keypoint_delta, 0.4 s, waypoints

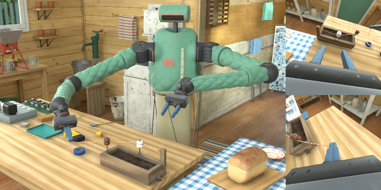R -351 680 1548, 38 58 -72, -89 0 -46, 0. L 123 594 1651, -50 53 -68, -80 0 60, 50. Camera 806, 0 29 96, 100 0 0

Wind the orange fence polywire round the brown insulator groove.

R518495437504497501496497497 L499501499
